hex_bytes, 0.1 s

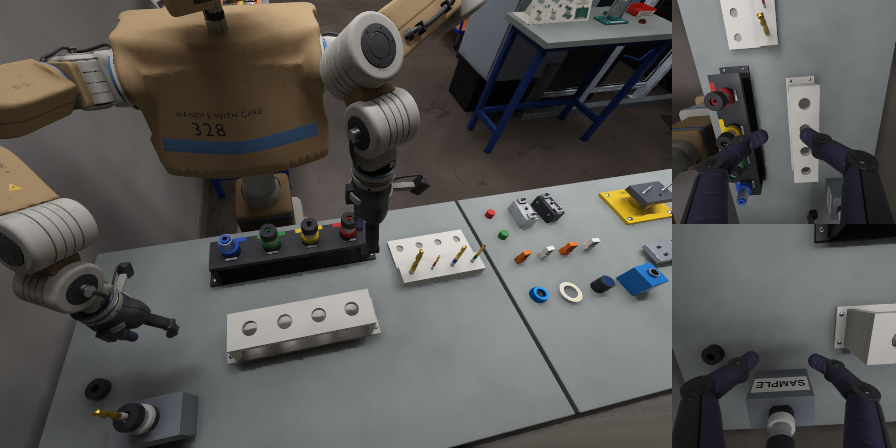R -344 596 169, 0 100 1, 100 -1 10, 52, tips 0 -35 146, 0 34 147. L 57 447 301, 0 100 0, 17 0 -99, 33, tips 0 25 146, 0 -25 147. Base. Camera 738, 2 81 59, 100 -2 0

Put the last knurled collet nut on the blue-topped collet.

7AC6F585380780066E94A8008008008008008007F98007FE800800800BBB800800800800800800800800800
